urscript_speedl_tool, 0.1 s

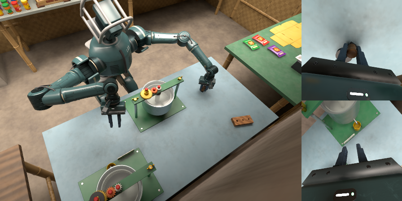R -142 780 360, 4 87 -49, -100 1 -6, 29. L 460 1037 798, 0 100 0, -97 0 24, 27. Base. Camera 1061, 4 84 55, 100 -5 0

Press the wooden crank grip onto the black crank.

speedl(in_tool([0.000, 0.000, 0.000, 0.00, 0.00, 0.00]), a=5) # right
rq_move(188) # right
speedl(in_tool([-0.006, 0.017, -0.001, -0.09, -0.03, 0.01]), a=5) # left
rq_move(255) # left
set_base([0.000, 0.000, 0.00])
